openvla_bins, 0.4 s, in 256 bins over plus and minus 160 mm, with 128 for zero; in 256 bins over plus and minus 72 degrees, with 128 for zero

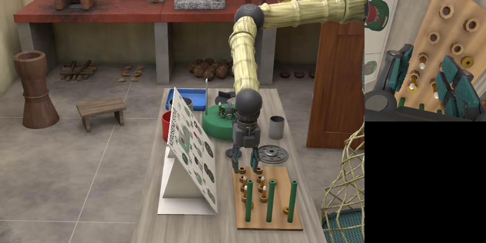R 209 144 1517, 1 88 47, 100 -5 7, 50. Camera 943, -2 -88 -47

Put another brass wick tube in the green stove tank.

128 148 140 128 128 128 71
